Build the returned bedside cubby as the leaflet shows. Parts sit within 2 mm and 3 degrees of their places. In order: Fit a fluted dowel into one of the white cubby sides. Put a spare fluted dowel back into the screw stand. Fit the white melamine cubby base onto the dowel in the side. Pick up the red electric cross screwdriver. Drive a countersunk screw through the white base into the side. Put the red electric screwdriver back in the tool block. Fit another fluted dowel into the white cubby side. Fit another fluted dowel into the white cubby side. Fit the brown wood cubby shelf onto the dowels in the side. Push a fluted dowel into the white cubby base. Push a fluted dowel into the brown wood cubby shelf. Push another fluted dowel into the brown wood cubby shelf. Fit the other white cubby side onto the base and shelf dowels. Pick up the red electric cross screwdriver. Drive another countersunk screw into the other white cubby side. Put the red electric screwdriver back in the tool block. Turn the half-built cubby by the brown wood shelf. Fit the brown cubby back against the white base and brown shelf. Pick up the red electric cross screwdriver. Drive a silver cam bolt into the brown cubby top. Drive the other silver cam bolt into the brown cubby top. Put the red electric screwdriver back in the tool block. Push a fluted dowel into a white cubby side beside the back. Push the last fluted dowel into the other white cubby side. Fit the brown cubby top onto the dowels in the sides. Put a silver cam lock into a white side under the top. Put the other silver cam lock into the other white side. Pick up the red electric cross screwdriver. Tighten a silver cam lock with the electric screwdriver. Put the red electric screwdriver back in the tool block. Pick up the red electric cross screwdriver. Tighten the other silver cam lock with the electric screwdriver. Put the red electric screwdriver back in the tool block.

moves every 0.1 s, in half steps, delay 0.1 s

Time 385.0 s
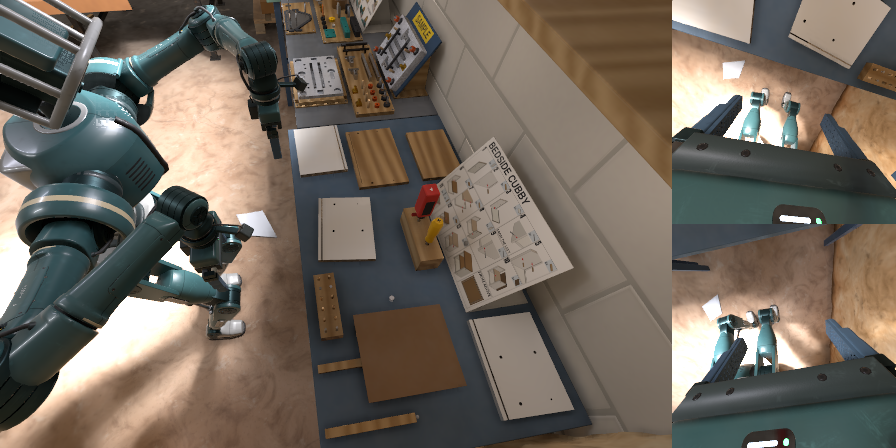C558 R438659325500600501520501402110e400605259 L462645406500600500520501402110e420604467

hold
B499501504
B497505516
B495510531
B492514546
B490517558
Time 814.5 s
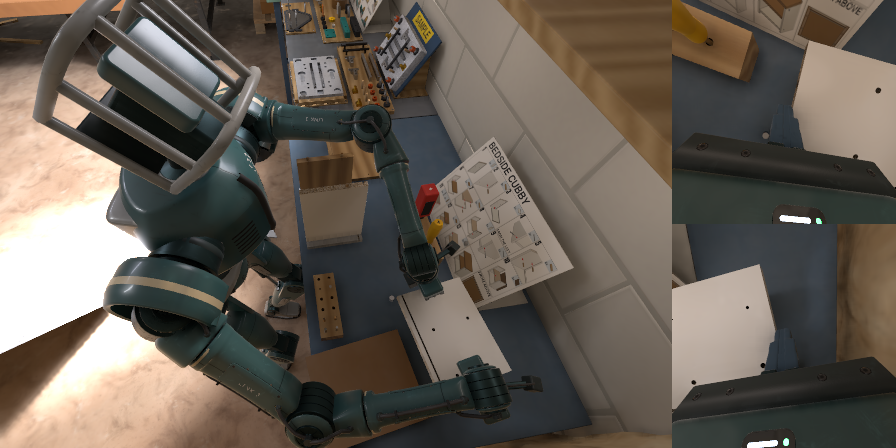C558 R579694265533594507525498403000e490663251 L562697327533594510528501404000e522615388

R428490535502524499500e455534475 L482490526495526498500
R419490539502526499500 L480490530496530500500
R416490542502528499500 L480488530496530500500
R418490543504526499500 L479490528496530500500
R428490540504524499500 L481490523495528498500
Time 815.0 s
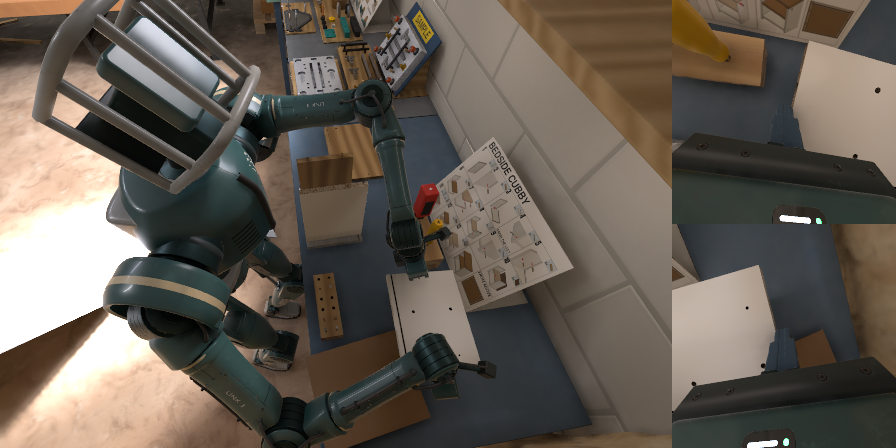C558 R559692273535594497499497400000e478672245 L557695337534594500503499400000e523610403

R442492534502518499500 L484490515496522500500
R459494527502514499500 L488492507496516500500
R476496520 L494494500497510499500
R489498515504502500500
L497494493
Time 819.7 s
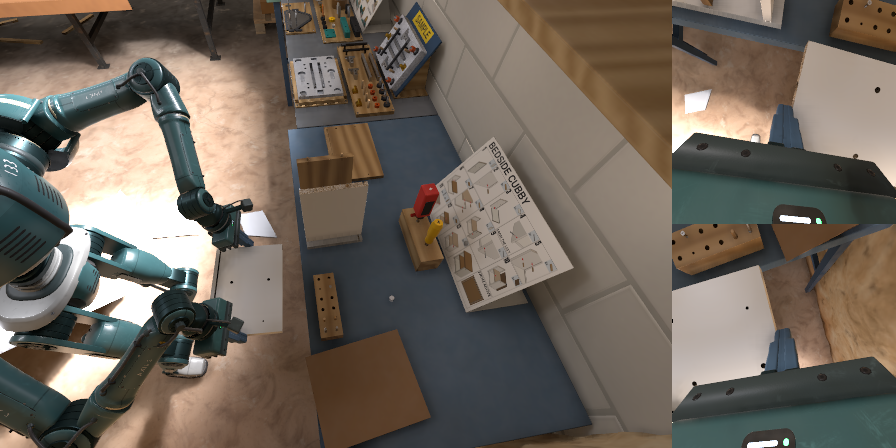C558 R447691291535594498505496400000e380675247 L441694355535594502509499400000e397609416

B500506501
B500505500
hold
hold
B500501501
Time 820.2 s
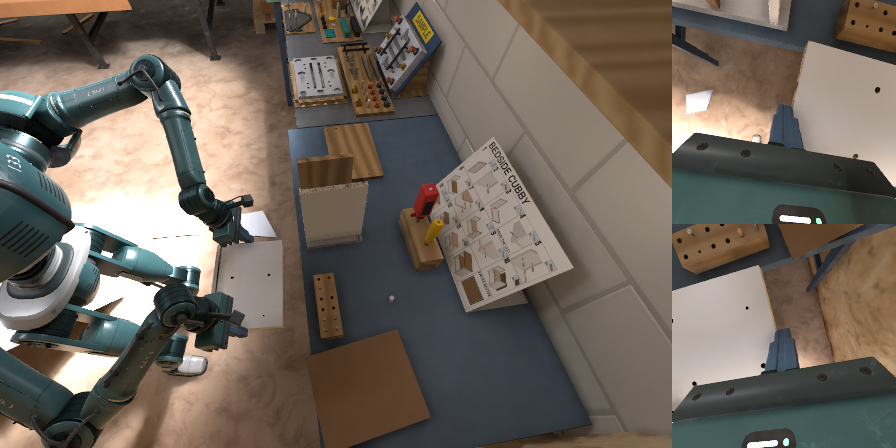C558 R447691293535594498505496400000e380675249 L441694357535594502509499400000e397609418

B500504501
B499508501
B499512501
B500515501
B500517502
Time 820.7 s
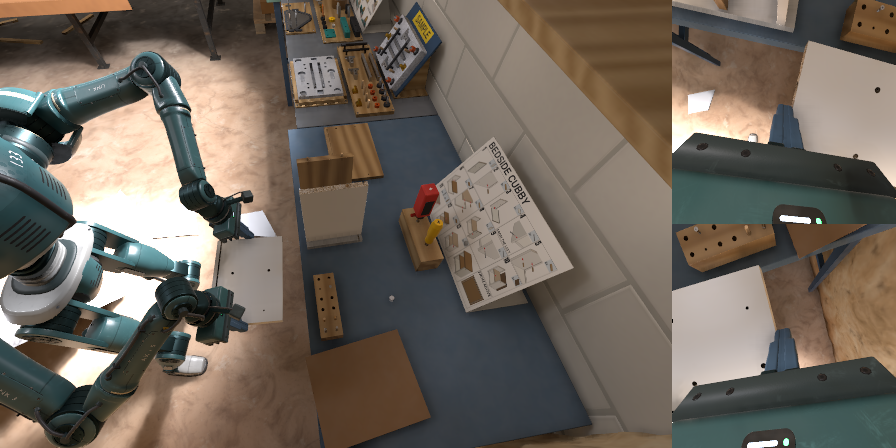C558 R447691298535594499506496400000e380675254 L441694362535594503510499400000e396609423

B499520502
B499523503
B499525503
B499528503
B499530503
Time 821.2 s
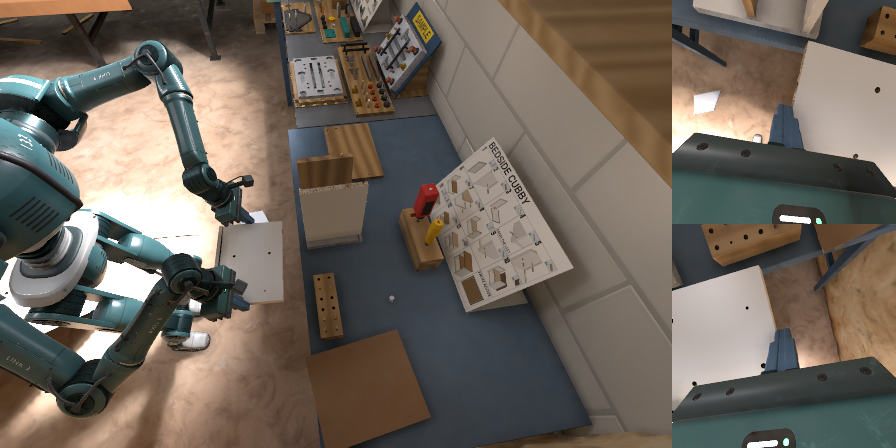C558 R446691312535594499507496400000e379675267 L439694376535594503511499401000e394609437

B499532504
B499534504
B499536504
B498537504
B498538504
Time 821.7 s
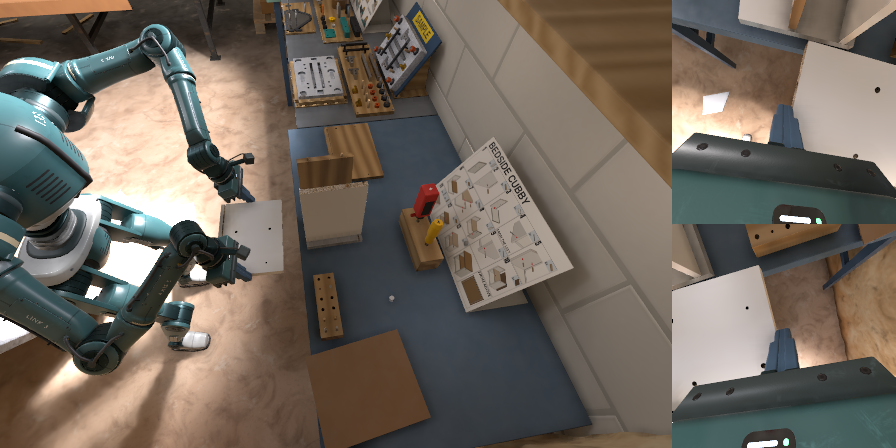C558 R444691333535594499508496400000e378675287 L437694397535594503512499401000e390609457

B498538504
B499539504
B499539504
B499539505
B498539505
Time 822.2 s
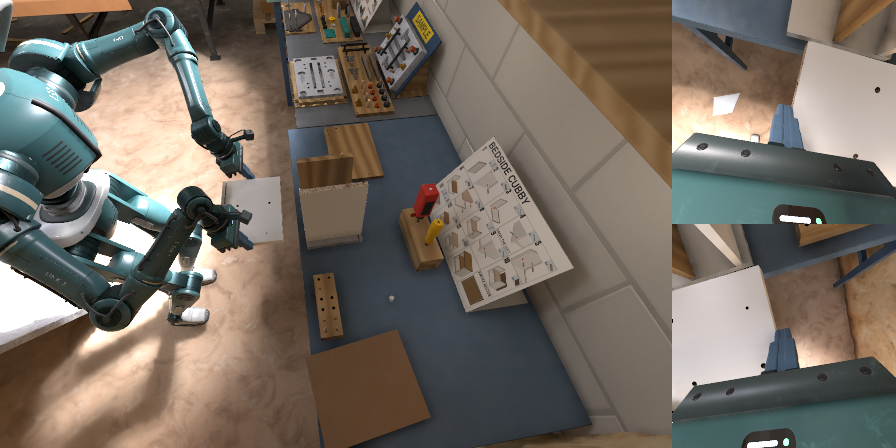C558 R442691356535594500510496401000e377675309 L434694420535594504514499401000e386609479

B498538504
B499537504
B499537504
B499535504
B499533504
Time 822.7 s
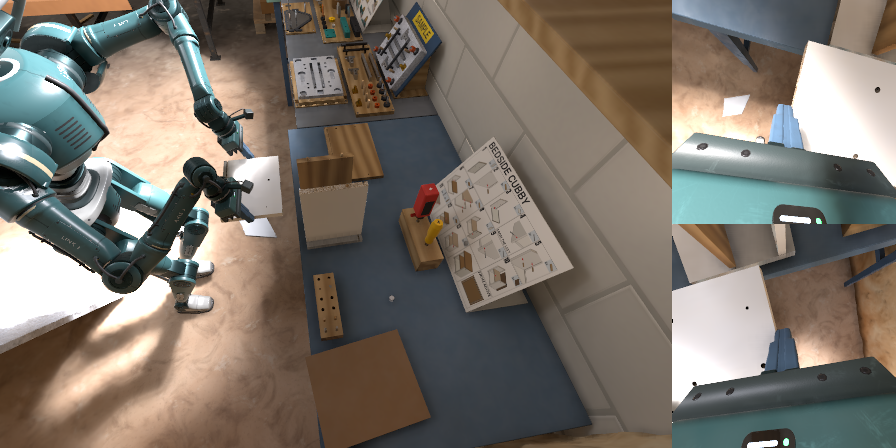C558 R440691378535594501511496401000e375675330 L430694442535594504515499401000e381609500

B499531503
B499529503
B499527503
B499525503
B499522502
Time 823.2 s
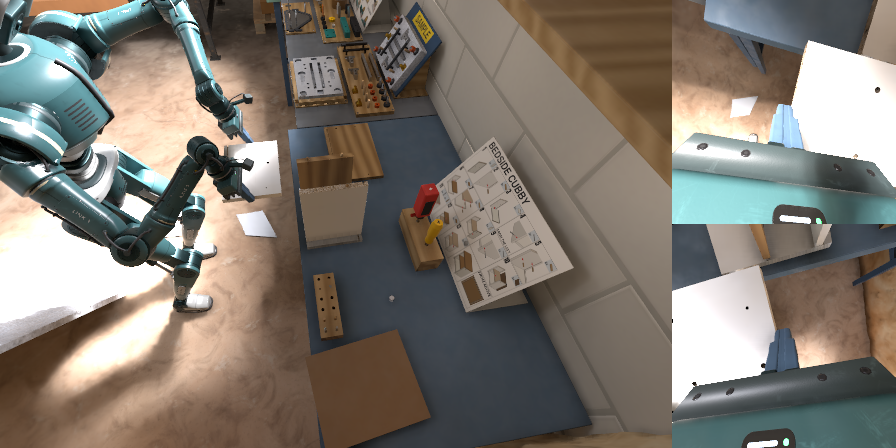C558 R437691397535594501513496401000e374675346 L427694460535594505517499401000e378609516

B499519502
B499516502
B499512502
B500509501
B500506501
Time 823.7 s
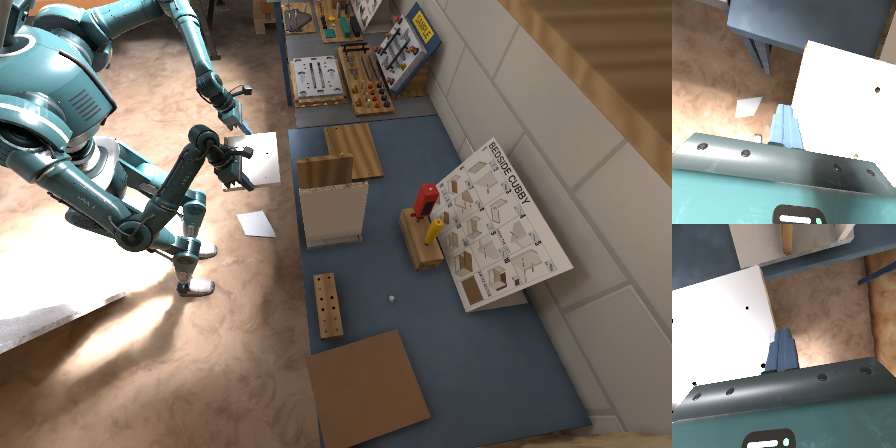C558 R436691404535594501513496401000e373675354 L425694468535594505517499402000e376609525

B500503500
B506504500
B518510500
B531517500
L505500496496502500500 B538521500
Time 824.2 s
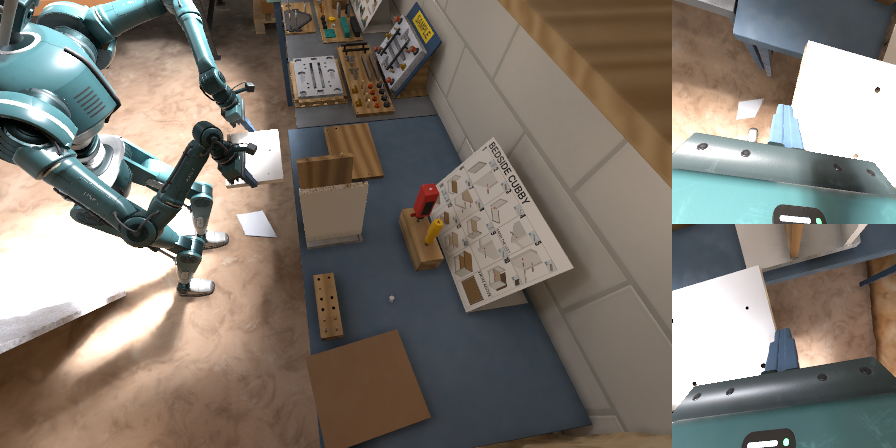C558 R444691411535594501513496401000e379675360 L434694474535594505517499402000e382609530

B538521500
B528515500
B513507500
hold
hold
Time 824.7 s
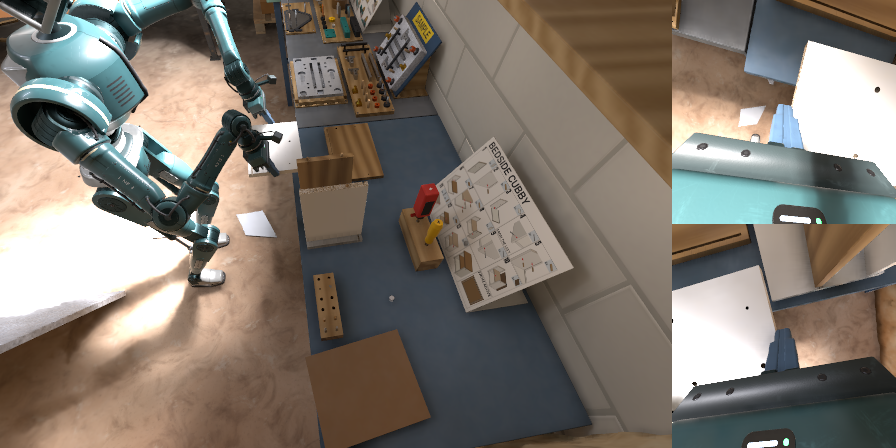C558 R453691418535594501513496401000e390675368 L442694481535594505517499401000e393609539

hold
L503496492
hold
hold
hold
